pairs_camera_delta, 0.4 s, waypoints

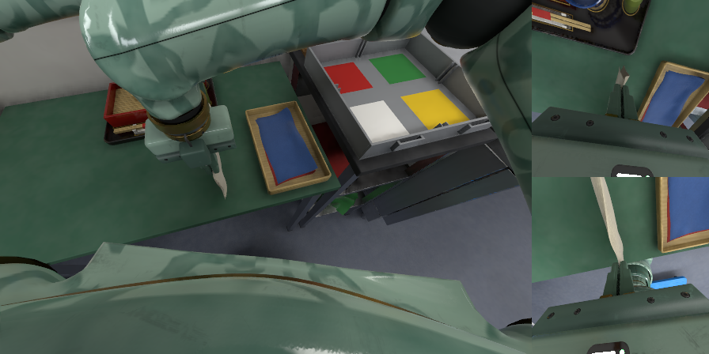R -105 -19 344, 0 44 90, 97 -23 12, 2. L -154 -187 424, 0 45 90, 96 -25 12, 2. Base. Head 6 64. Camera 439, 0 -44 -90

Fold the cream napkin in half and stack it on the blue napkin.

R: position x=+2 y=-2 z=+1 rotation rx=+0.4 ry=-0.2 rz=-0.4 grip=-1 | L: position x=+2 y=-2 z=+1 rotation rx=+0.0 ry=+0.2 rz=-0.1 grip=-1 | base forward=+0 left=+0 turn_left=+0.0 | head pan=+0.0 tilt=-0.1
